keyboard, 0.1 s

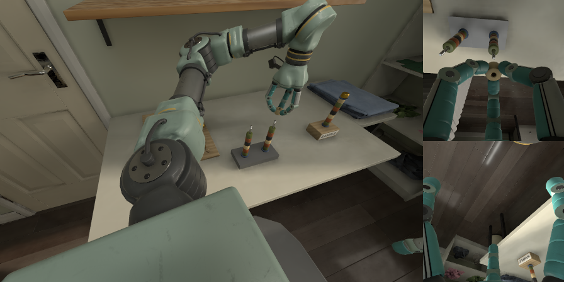R 406 324 50, 0 100 0, -38 0 92, 142, tips 0 -82 147, 71 41 147, -71 41 147. L 227 314 454, 0 100 0, 62 0 79, 17, tips 0 16 146, 14 -8 146, -15 -9 146. Base. Head 67 46. Camera 551, 0 72 70, 100 0 0

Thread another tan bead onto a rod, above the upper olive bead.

L> f8 x15
